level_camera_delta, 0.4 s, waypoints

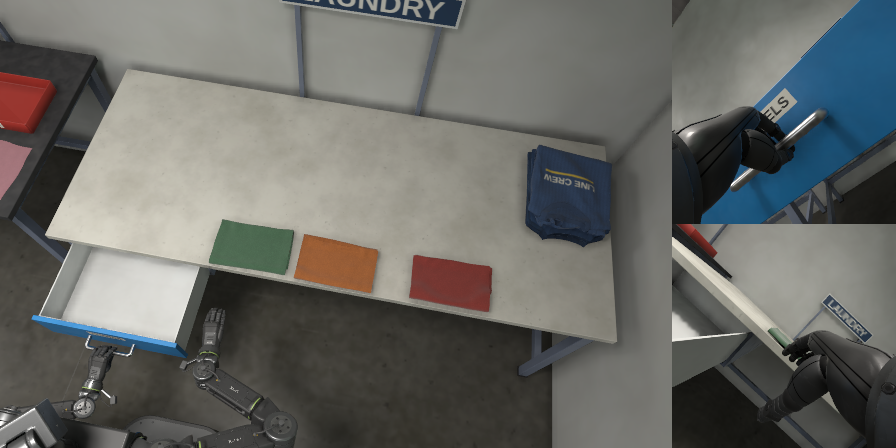R -366 1664 472, 1 82 58, 1 -58 82, 74, tips 12 -4 105, 18 83 106, 3 83 105, -11 83 102, -23 83 88. L -733 1801 416, 15 57 81, -11 82 -56, 0, tips 13 -38 102, 18 -43 104, 3 -38 104, -10 -41 102, -23 -51 91. Base. Camera 2467, 2 89 45, 100 -2 0

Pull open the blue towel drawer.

R500500499500500500499t500501500i500500500m500500500r500500500l500500500 L496498474500500500500t506474485i498516492m501503499r501503499l501503499 B500500500
